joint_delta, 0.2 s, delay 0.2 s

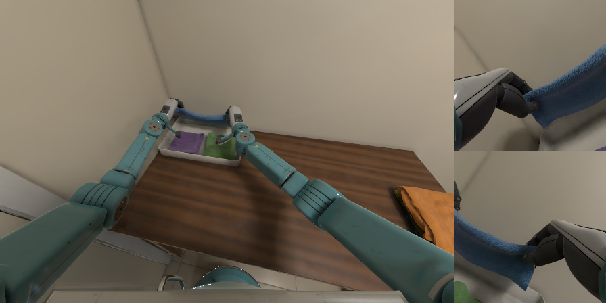R joints 52 0 -48 55 -57 -29 105, 733 -3 936, 75 28 -60, 65 -11 76, 4, tips 15 37 126, 21 55 127, 4 56 126. L joints 51 12 -18 51 -112 8 134, 777 221 937, 74 -17 -65, -64 11 -76, 4, tips 15 -38 123, 21 -57 125, 4 -56 125. Torso joints 301. Base. Head 0 49. Camera 149 0 1354, 66 0 -75, 0 -100 0

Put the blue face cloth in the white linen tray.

R529484477424534517528496t502525490i498483493m500492496 L546488473401580504429496t502484494i499512495m501504497 E501500
